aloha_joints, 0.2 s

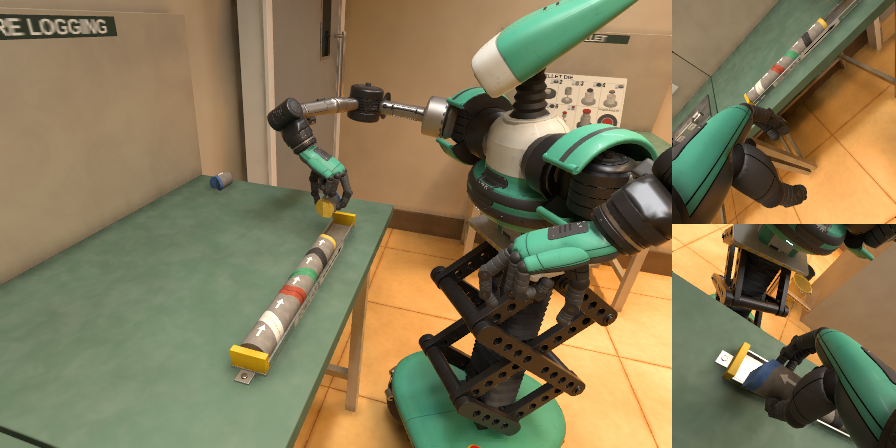R joints 108 37 -92 83 131 -99 -97, 469 -117 88, -1 -1 -100, -84 54 0, 41, tips 15 18 124, 24 74 125, 6 74 126, -10 42 56, -22 42 51. L joints 92 125 -62 126 128 -72 -36, 319 400 161, -1 0 -100, -77 63 0, 68, tips 15 -5 125, 24 -88 126, 6 -89 125, -10 -40 66, -22 -39 59. Torso joints 180. Base. Camera 662 750 478, -21 -87 -45, -98 22 4
[1.599, 2.177, -1.083, 2.202, 2.231, -1.253, -0.626, 0.71, 0.015, -0.005, 0.125, 0.024, -0.088, 0.126, 0.006, -0.089, 0.125, -0.010, -0.040, 0.066, -0.022, -0.039, 0.059, 1.889, 0.650, -1.608, 1.455, 2.293, -1.733, -1.701, 0.43, 0.015, 0.018, 0.124, 0.024, 0.074, 0.125, 0.006, 0.074, 0.126, -0.010, 0.042, 0.056, -0.022, 0.042, 0.051, 0.180, 0.000, 0.000, 0.000]

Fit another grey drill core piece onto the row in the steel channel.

[1.601, 2.180, -1.085, 2.203, 2.233, -1.253, -0.627, 0.71, 0.015, -0.005, 0.124, 0.024, -0.088, 0.126, 0.006, -0.088, 0.125, -0.010, -0.040, 0.066, -0.021, -0.039, 0.059, 1.874, 0.547, -1.608, 1.418, 2.291, -1.695, -1.691, 0.28, 0.017, 0.047, 0.117, 0.023, 0.060, 0.122, 0.005, 0.059, 0.121, -0.010, 0.042, 0.056, -0.021, 0.041, 0.051, 0.180, 0.000, 0.000, 0.000]
